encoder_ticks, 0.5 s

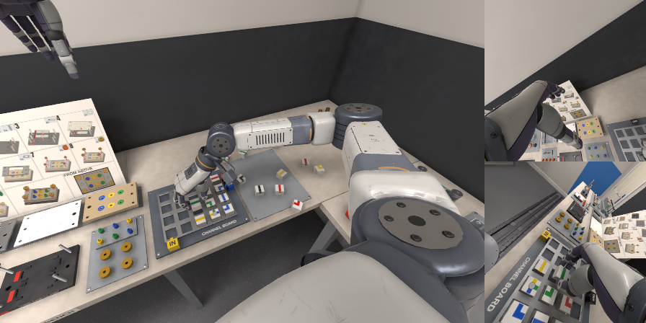R joints 70 57 -84 114 91 -50 -25, 461 -137 921, 0 0 -100, 23 97 0, 24, tips 15 27 125, 23 67 125, 6 67 125, -10 41 57, -22 42 52. L joints 111 5 -72 65 69 -97 56, 624 -31 1295, 0 0 -100, -100 0 0, 96, tips 15 12 123, 21 -106 124, 4 -106 125, -13 -107 122, -28 -104 102. Torso joints 717. Base. Camera 114 -49 1430, 56 -42 -71, -61 -79 0
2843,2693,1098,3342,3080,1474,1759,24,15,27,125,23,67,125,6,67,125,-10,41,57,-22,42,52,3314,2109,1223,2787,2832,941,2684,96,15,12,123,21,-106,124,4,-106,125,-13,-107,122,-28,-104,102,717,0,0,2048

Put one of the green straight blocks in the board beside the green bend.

2813,2688,1087,3328,3056,1501,1751,10,16,35,123,24,63,125,6,64,124,-10,41,58,-21,41,53,3314,2109,1223,2788,2832,941,2684,96,15,12,123,21,-106,124,4,-106,125,-13,-107,122,-28,-104,102,717,0,0,2048
